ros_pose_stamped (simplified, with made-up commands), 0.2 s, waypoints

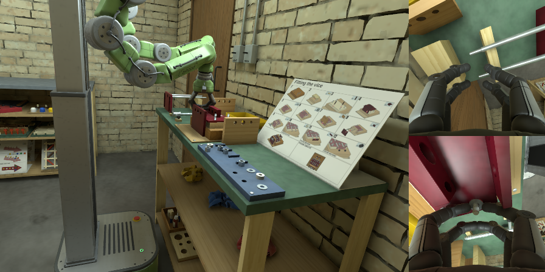R 419 -50 932, 5 18 -98, -96 27 0, 17, tips 18 -17 131, 18 16 131, -18 6 130, -18 -6 130. L 559 315 998, 0 0 -100, -94 34 0, 24, tips 18 20 147, 18 -20 147, -18 -20 147, -18 20 146. Base. Camera 30 -1132 1153, 34 89 -29, 94 -34 8
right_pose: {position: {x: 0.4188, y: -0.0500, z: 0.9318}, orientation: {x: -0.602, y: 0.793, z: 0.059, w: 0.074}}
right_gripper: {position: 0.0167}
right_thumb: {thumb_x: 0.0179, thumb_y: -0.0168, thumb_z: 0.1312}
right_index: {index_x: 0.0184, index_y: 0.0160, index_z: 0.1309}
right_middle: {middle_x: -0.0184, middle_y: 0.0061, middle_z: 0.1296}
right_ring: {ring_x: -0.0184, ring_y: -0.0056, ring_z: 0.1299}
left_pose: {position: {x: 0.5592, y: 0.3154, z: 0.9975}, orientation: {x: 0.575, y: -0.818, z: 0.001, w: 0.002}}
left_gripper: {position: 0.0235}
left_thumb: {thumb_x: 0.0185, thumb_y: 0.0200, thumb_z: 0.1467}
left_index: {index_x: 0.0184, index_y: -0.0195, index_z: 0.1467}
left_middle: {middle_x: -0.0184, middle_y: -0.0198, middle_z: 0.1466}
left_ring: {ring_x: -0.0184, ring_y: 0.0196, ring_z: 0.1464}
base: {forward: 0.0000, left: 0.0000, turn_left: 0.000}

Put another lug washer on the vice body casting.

right_pose: {position: {x: 0.4188, y: -0.0499, z: 0.9317}, orientation: {x: -0.602, y: 0.793, z: 0.059, w: 0.074}}
right_gripper: {position: 0.0023}
right_thumb: {thumb_x: 0.0179, thumb_y: -0.0148, thumb_z: 0.1303}
right_index: {index_x: 0.0184, index_y: 0.0130, index_z: 0.1299}
right_middle: {middle_x: -0.0184, middle_y: 0.0041, middle_z: 0.1286}
right_ring: {ring_x: -0.0184, ring_y: -0.0036, ring_z: 0.1289}
left_pose: {position: {x: 0.5594, y: 0.3157, z: 0.9974}, orientation: {x: 0.575, y: -0.818, z: 0.001, w: 0.002}}
left_gripper: {position: 0.0239}
left_index: {index_x: 0.0184, index_y: -0.0199, index_z: 0.1468}
left_middle: {middle_x: -0.0184, middle_y: -0.0196, middle_z: 0.1468}
left_ring: {ring_x: -0.0184, ring_y: 0.0196, ring_z: 0.1468}
